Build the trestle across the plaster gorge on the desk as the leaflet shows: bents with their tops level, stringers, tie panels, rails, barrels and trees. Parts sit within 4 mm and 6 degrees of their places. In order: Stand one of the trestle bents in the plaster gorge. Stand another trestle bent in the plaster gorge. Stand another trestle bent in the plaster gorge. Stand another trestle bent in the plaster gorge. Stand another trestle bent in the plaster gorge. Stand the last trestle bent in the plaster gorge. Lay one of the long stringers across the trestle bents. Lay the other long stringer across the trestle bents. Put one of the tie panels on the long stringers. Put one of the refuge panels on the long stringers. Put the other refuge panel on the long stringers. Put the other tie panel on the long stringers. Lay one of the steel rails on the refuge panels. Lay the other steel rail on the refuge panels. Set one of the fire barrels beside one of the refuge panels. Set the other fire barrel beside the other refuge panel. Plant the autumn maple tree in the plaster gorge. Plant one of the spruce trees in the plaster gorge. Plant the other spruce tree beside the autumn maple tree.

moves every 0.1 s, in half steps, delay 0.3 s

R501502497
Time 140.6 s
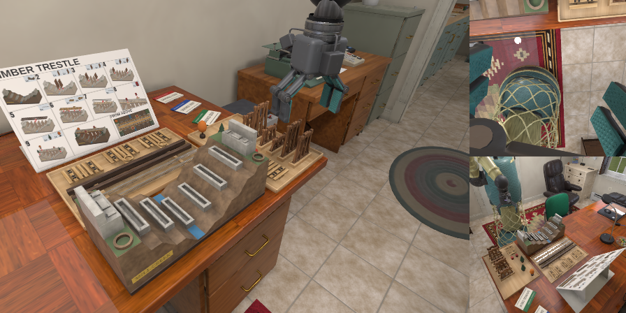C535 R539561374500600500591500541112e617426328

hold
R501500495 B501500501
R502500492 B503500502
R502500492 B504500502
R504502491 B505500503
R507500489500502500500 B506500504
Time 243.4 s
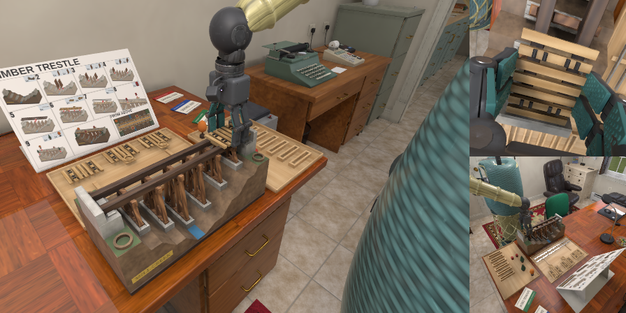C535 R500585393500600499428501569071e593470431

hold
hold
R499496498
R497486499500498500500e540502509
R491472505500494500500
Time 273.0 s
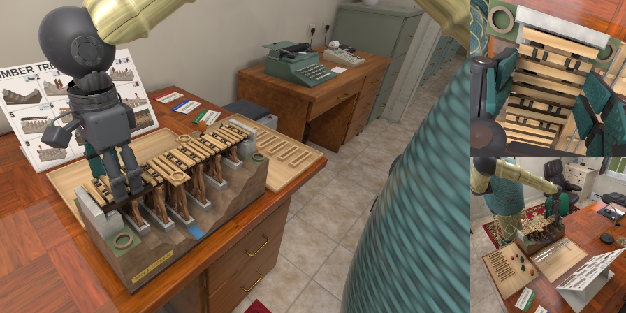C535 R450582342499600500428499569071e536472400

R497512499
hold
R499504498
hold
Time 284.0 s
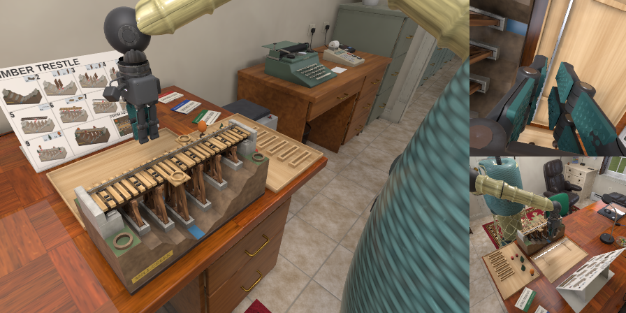C535 R447593394500600500428500569014e549488422

R497582502e503532517
R499564498500500500500e508522514
R499548498e512514514
R498528501
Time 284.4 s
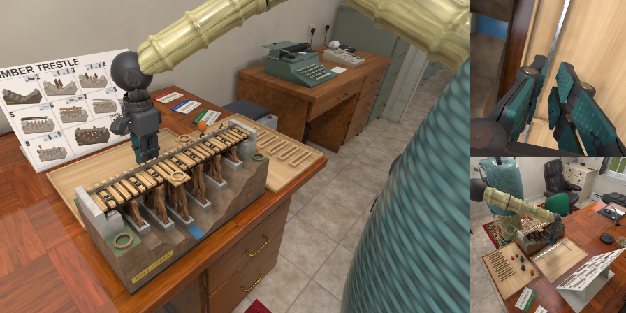C535 R446612395500600500428500569014e544499423

R500516500
hold
hold
R497502499
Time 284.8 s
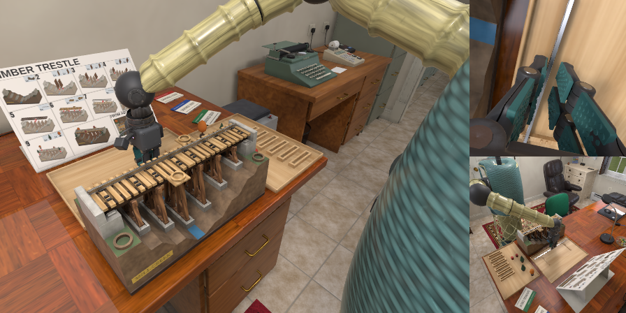C535 R446619395500600499428500569014e542503423

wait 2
R499508498
R499514498
R499518498
R497518499
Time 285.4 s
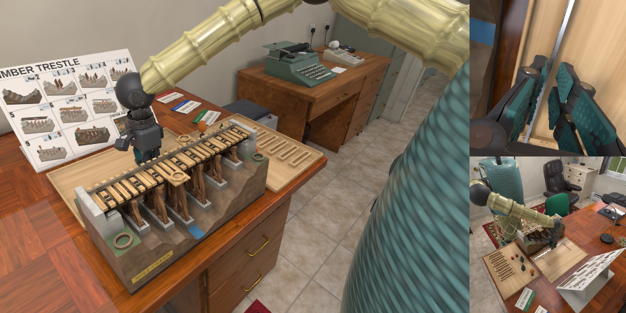C535 R446620395500600500428500569014e542503423

R497514499
R499510498
R500506500
hold
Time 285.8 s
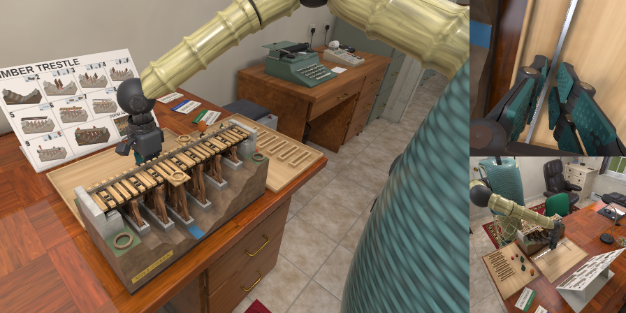C535 R446623395500600499428500569014e541505423

R498502501502500499486
hold
hold
R499502498
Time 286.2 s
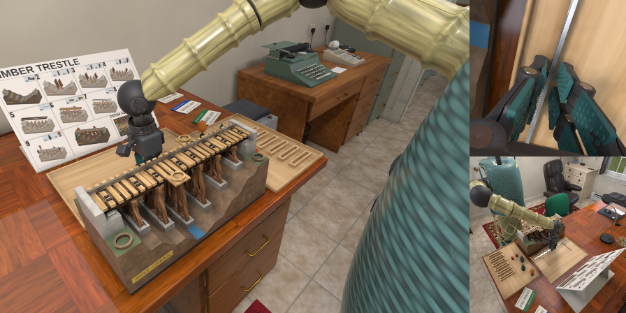C535 R446624395500600500428500569014e541505423

hold
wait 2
R497496499
R497486499
R499464498e537468516
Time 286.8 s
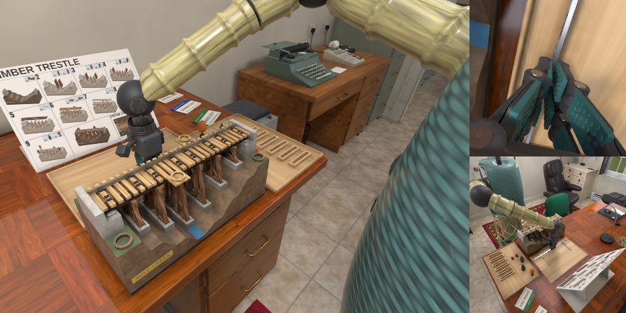C535 R446624395500600500428500569004e541505422

R501442497e545460518
R502420496e547446514
R506406494e552434509
R507398489e555430507
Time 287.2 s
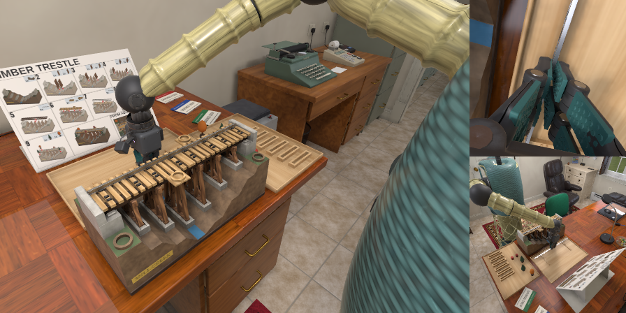C535 R446618395500600500428500569004e543501423

R512396484e559430505
R522398478e563428505
R531406470e568430505
R543420454e569432504
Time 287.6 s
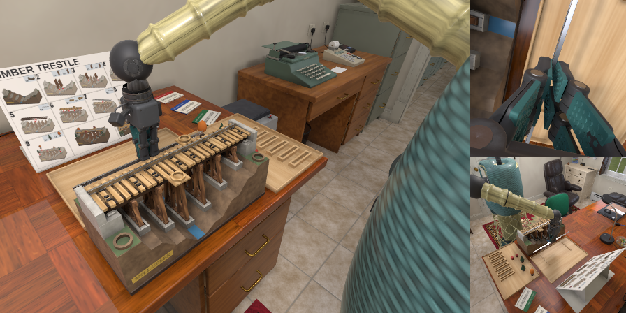C535 R447599394500600500428500569004e548491422

R557440444e572438505
R568466433e570446506
R573490427e565454504
R570504429e559462505
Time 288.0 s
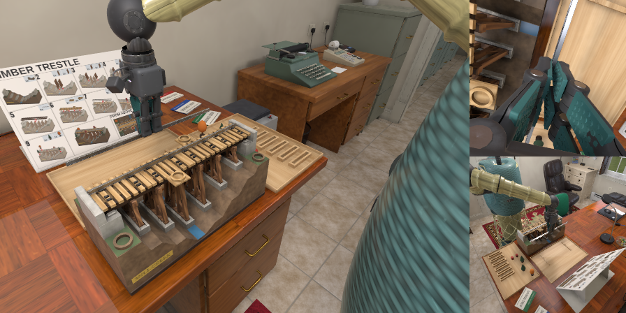C535 R456577385500600501428499569004e559474420

R562510436e552470507
R548518451497500499500
R530522469
R514520485
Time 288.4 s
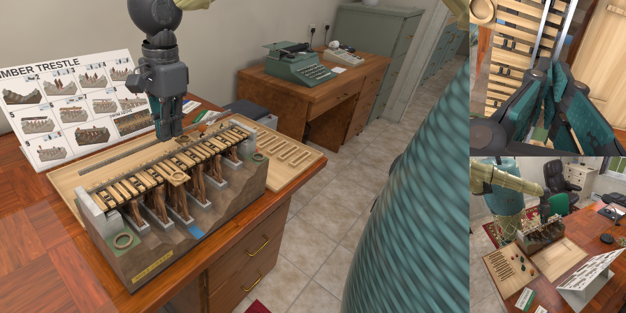C535 R470574372499600501428499569004e564468418

R503514494
R499508498
hold
hold
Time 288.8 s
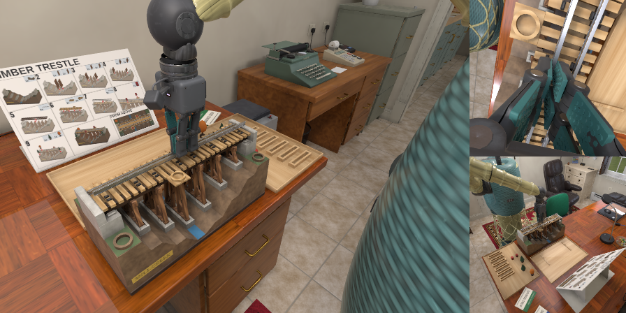C535 R478577365499600500428500569004e566465418

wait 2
R499506498
R499510498502500499500
R499512498
R496510498
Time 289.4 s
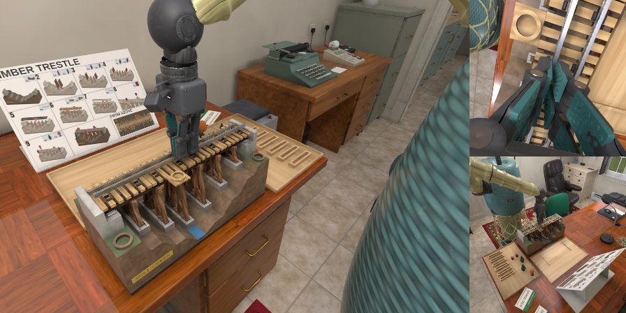C535 R478578365500600500428500569004e565466418

R497510499
R499512498
R499510498
hold
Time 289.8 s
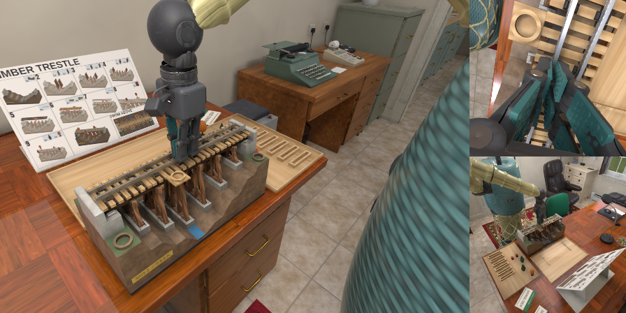C535 R478580365500600500428500569004e564466417

hold
R497502499500500500510
R497502499500500500508
hold
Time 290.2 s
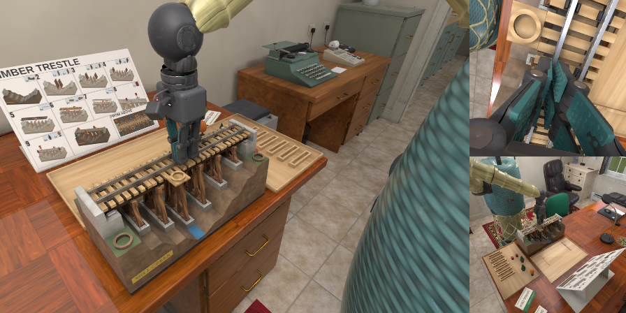C535 R478581365500600500428500569004e564467417

R499502498
hold
hold
hold
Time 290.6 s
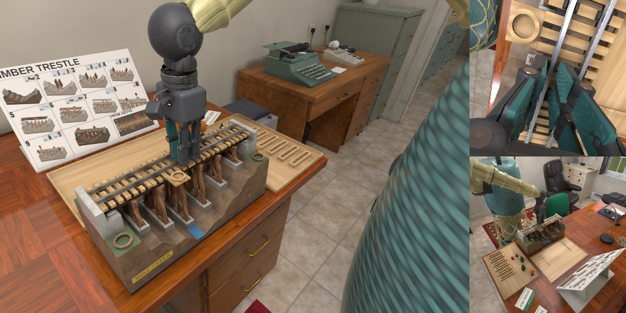C535 R478581365500600500428500569014e564467417

hold
R499496498
R501488502e540490514
R511478519e560488523
R524472542500500500503e584488532
R540470565e606492543
R549472580500500500505e621496545
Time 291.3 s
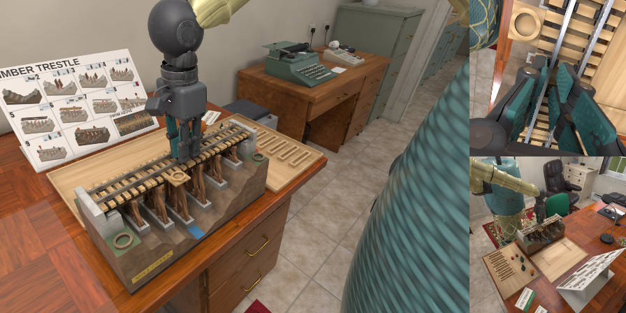C535 R479578366500600500428500569014e567466418

R551474588e627500544
R555476591502500499507e627506540
R555478591e627508535
R557484590501500497506e625514532
